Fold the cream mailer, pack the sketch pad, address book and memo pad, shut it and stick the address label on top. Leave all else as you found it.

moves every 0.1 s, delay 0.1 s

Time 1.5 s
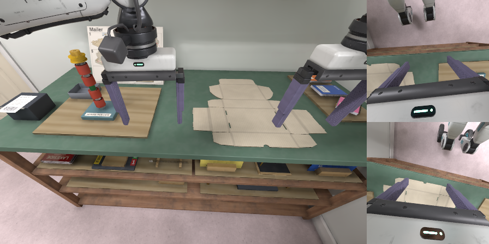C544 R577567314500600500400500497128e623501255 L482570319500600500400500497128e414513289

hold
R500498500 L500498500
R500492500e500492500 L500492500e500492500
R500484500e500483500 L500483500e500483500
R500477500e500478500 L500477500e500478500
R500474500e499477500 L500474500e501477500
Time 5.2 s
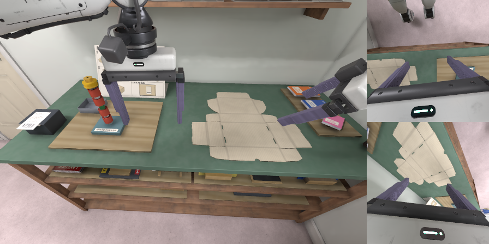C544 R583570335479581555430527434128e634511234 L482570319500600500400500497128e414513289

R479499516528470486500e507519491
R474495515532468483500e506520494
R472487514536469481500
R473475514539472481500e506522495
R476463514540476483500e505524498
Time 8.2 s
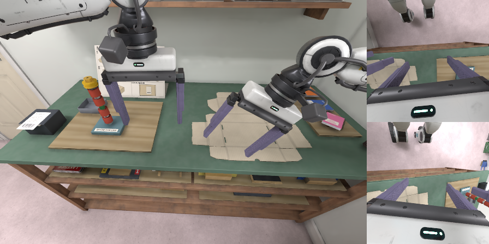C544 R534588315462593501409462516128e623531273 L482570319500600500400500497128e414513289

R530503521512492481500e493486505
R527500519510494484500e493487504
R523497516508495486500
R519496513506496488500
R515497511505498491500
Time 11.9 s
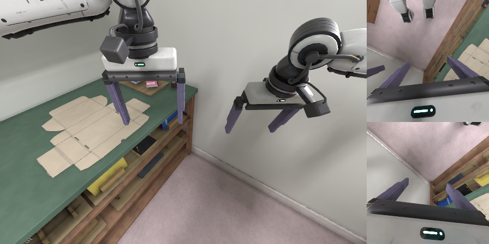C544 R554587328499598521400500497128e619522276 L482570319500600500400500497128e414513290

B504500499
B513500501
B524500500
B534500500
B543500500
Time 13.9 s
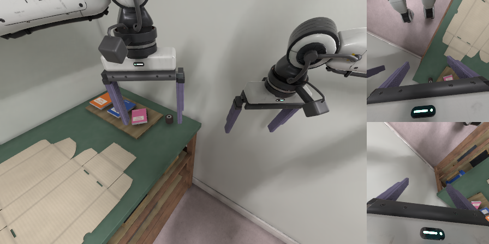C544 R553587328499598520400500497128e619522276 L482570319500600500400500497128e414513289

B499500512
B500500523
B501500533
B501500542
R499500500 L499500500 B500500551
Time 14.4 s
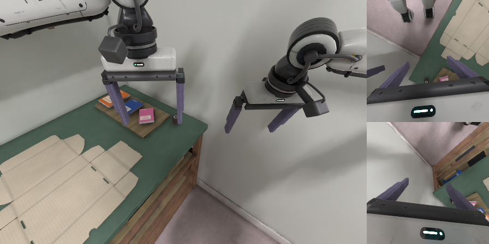C544 R553587328499598521400500497128e619522276 L482570319500600500400500497128e414513289

B500500559
R499500500 L499500500 B500500565
L499500500 B500500570
B500500574
B500500577
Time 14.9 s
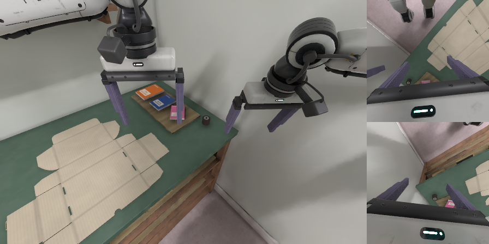C544 R553587328499598520400500497128e616522279 L482570319500600500400500497128e411513286

R499500500 B500500579
B500500579
B500500577
B500500574
B500500570
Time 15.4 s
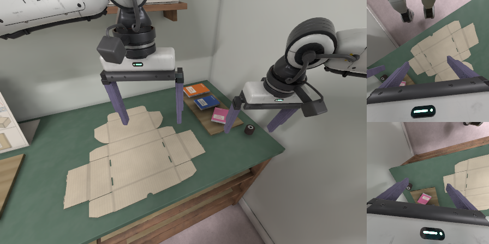C544 R553587328499598520400500497128e618522276 L482570319500600500400500497128e414513289

B500500565
R501500500 B500500559
B500500551
B500500543
B500500533
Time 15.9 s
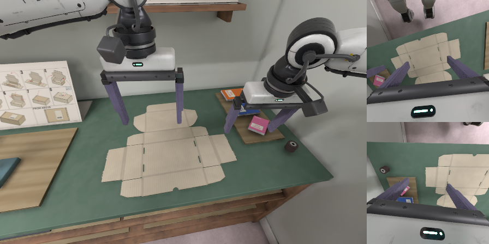C544 R553587328499598520400500497128e618522276 L482570319500600500400500497128e414513289

L501500500 B500500523
R501500499 B500500513
R502500499
L501500500
hold
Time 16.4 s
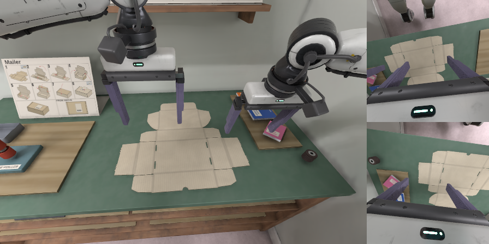C544 R553587328499598521400500497128e619522276 L482570319500600500400500497128e414513289

hold
hold
R498507509499500500460 L495508507500500500460
R495514519497499501460 L490518515500500499460
R492521527495499502460 L484527524500499498460
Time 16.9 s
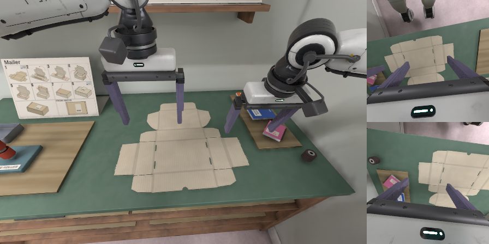C544 R553588330499598520400500497128e618523277 L481571321500600500400500497128e413514290

R490525533495499502500 L481532528500499498500
R489528537495498502460 L479535531500499498460
R488529540495498502460 L478538533501499498460
R488530541495499502473 L477539534501499498464
R488530540495499503500 L477538534501499498500
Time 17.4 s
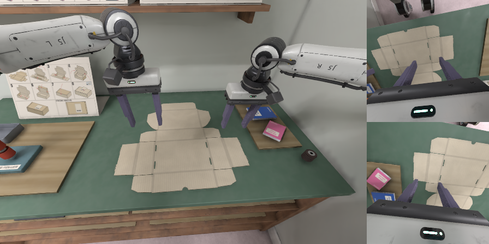C544 R548602348495599509400496494057e605529289 L471589336504600499400504495065e409526291

R490531536495498503500 L477538534501499498500
R492532531495498502500 L478538533501499498500
R494534521 L480539531501499498500
R496534512 L483539527501499498500
R499529505 L489538519
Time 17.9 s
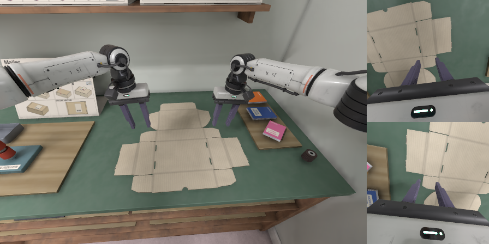C544 R543620365491600498401491492050e584542300 L459610354508600499401508493050e410538293

R500522502 L494537511
R500512501 L498531505
L500523501
L501512500
L500504500
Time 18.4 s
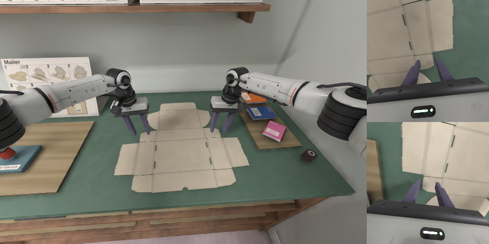C544 R543629366491600499401491492050e581547301 L455628359509600500401509493050e415548294

hold
hold
R500510500501500500500 L500510500
R500520500502500500500 L500520500
R499521499 L500520500
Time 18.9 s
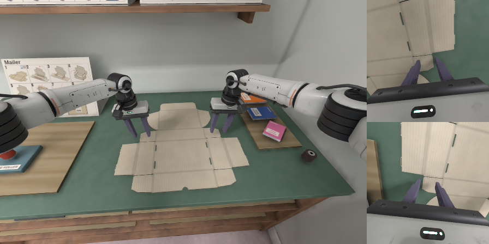C544 R543632366491600500401491492050e581548301 L455632360509600500401509493050e415549294

R498513499 L502513500
R496507499500500500500 L504507500
R493504500499500500500 L507504500
R490504500498500501500 L510504501
R487503500 L513503502
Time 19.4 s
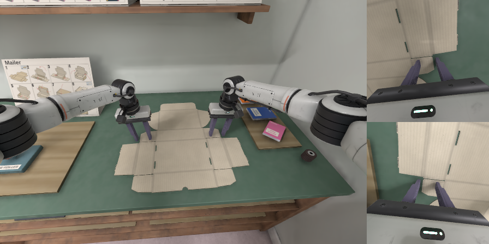C544 R542637366493600500401493493051e579551301 L455637360507600501401507493051e417552295

R490501500 L511501501
R495498501 L507498500
R495495500499500505500 L507495500501500495500
R494491500499500508500 L506491500501500492500
R493488499499499512500 L506488500501501488500
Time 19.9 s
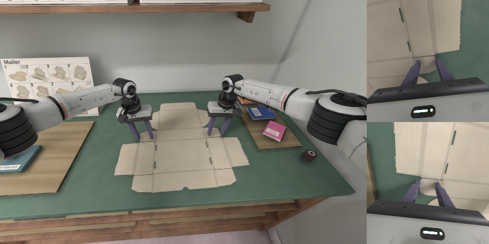C544 R540636366491600499401491493051e577551301 L457636360508600501401508492051e418552294

R493487499499499515500 L507487500501501485500e481498493
R492486499499500516500 L508486500501500484500
R491485499499500515500 L509484500501500485500
R490485499499499512500 L511485500501501488500
R488486499500499508500 L512486500501501492500
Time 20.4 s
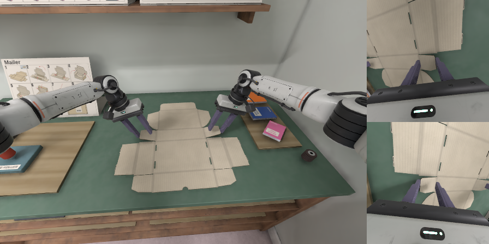C544 R539628366468595498406468493051e586551299 L458628360532595503406532492051e408551291

R485487499 L515486501
R483487499500500503500 L518486501500500497500
R480487498e496492504 L520487501
R477489498 L522489501
R475492498499499504500 L525491501500501496500
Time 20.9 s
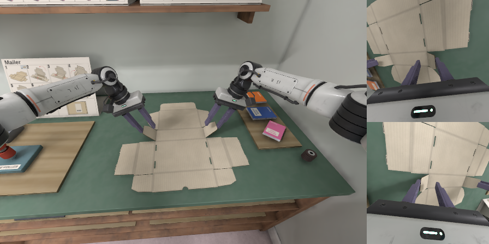C544 R534621366464593498407464493051e587548299 L463621361536593503407536493051e407549291

R473495498499499506485 L527494501500501494485
R474501498499500508500 L525501501500500492500
R476507498499500510500 L524507501500500490500
R477514498499499509500 L524514501500501491500
R477518498499500507500 L524518501500500493500
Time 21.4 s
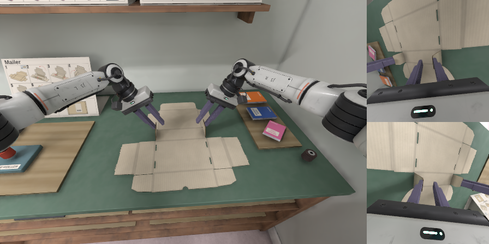C544 R521616365453588497412453493035e584548300 L477616362548588504412548494035e411550293

R479522499499500507500 L521523502500500494500
R482517499500500506500 L518518502500500495500
R486518499 L513518501500500497500
R490520499 L510519500
R495519500 L505518500
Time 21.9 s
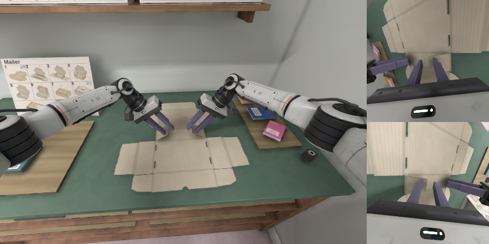C544 R511627364446584496416446494036e579556300 L486627362555584504417555494036e417557293

R499513500 L501513500
R506495501501500498500 L494496500500500502500
R513479501501500496515 L487479499500500505515
R521465498500500493500 L479465495500500507500
R528461493500500491500 L474460489499500509500
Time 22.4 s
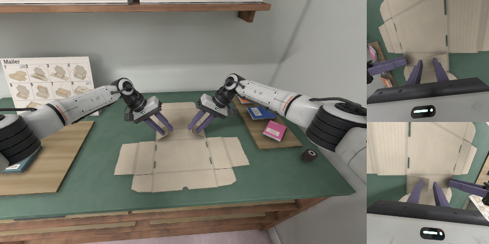C544 R514624364449586496414449494036e580555299 L483624362550586504414551494036e416557293

R535466485501500488500 L468466480499500512500
R539475476501499486500 L466476470499500514500e469471487
R534490464500499487500 L471490458498500513500e468478483
R528504453500500489500 L479503450498500511500e471489482
R524513448500500490500 L485513446498501510500e474494482
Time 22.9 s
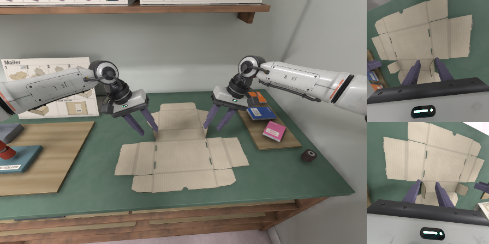C544 R532613351470595498405470493051e597542295 L467613346530595503405530493051e400543287

R521514448500500491500 L488516445498501509500
R520516448499500491500e524496482 L488516445498500509500
R519515450500499491500e518494485 L488515448498500509500
R516519458500499492500 L490519456498500508500
R512522469499500494500 L493522467498500506500
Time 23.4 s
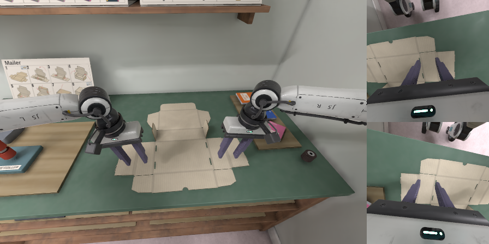C544 R544621323487599500401487492051e613538284 L460621317513599502401513492051e388541278

R507525483 L496524482
R502524494 L499524493
R500515499 L500515499
R500505500 L500505500
hold
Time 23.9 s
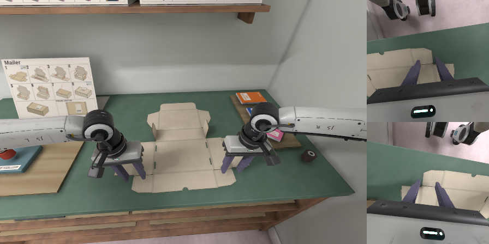C544 R546631316491600499401491493051e615542282 L459631310509600500401509492051e387545277

hold
R500508500 L500508500
R500515500 L500515500
R499516500 L501516500
R498512500 L502512500
R496507500 L504507500
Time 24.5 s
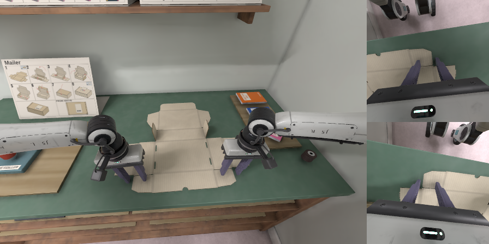C544 R546636317491600499401491492051e614545283 L459636310509600500401509492051e388548277

R494504500 L507504501
R490504499 L510504501
R488503499 L512503501
R490501499 L510501500500501498500
R493498499 L507498500
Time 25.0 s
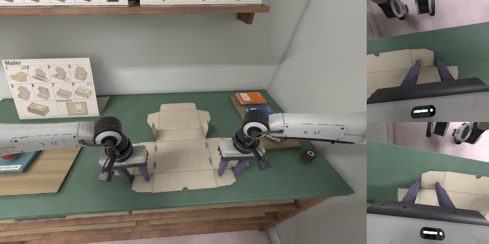C544 R544637317493600499400493493051e612545285 L461637311507600500401507492052e391548280

R494494499500500505500 L505494500501500494500
R494491500500500509500 L505491500501500491500
R494488499499500512500 L506488500501501488500
R494487499499500515500 L507487500501501485500
R493486499499499516500 L508486500501500484500
